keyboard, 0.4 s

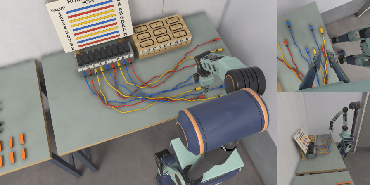R 309 1158 613, 20 98 4, 22 -1 -97, 26. Base. Camera 1295, -3 89 45, 100 3 0

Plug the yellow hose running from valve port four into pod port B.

B -11 -61 0.0
